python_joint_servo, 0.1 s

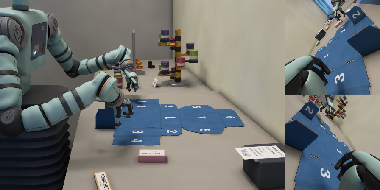R joints 17 37 -3 111 96 -88 -11, 450 -214 56, 8 16 -98, 48 86 18, 32, tips 13 9 91, 13 70 91, 5 37 63. L joints 17 40 -4 111 96 -85 -12, 450 221 57, 8 -16 -98, -49 85 -18, 32, tips 13 -9 91, 13 -70 91, 5 -37 63. Torso joints 227. Base. Camera 561 -1439 464, -4 97 -25, 100 4 -2
right.servo_j([0.296, 0.643, -0.060, 1.937, 1.671, -1.542, -0.200])
right.gripper.move(0.032)
right.move_thumb(0.013, 0.009, 0.091)
right.move_index(0.013, 0.070, 0.091)
right.move_middle(0.005, 0.037, 0.063)
left.servo_j([0.291, 0.695, -0.079, 1.935, 1.684, -1.490, -0.205])
left.gripper.move(0.032)
left.move_thumb(0.013, -0.009, 0.091)
left.move_index(0.013, -0.070, 0.091)
left.move_middle(0.005, -0.037, 0.063)
torso.move(0.227)
base.move(0.000, 0.000, 0.000)

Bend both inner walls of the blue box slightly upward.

right.servo_j([0.426, 0.682, -0.077, 1.612, 1.976, -1.697, -0.564])
left.servo_j([0.422, 0.726, -0.105, 1.609, 1.992, -1.647, -0.587])
left.move_thumb(0.012, -0.008, 0.091)
